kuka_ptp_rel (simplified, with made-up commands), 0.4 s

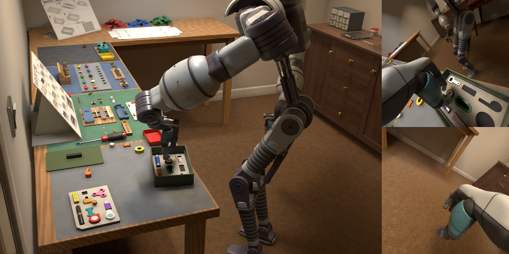R joints 11 63 -86 110 -23 -82 160, 74 -415 515, 0 -1 -100, 50 -86 1, 60, tips 21 18 153, 30 98 155, 6 98 154. L joints 86 119 -103 110 131 -66 -117, 196 635 906, 0 0 -100, -8 100 0, 16, tips 22 -32 154, 23 -82 155, 9 -55 82. Torso joints 501. Base. Camera -431 1791 1676, 38 -81 -45, -90 -43 2

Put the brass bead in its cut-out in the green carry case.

R: PTP_REL {A1 0.08, A2 0.02, A3 0.05, A4 0.18, A5 0.11, A6 -0.17, A7 -0.18}
R: GRIP(60.0)
L: PTP_REL {A1 -0.03, A2 0.47, A3 11.85, A4 4.48, A5 -0.75, A6 -10.33, A7 4.55}
L: GRIP(13.9)
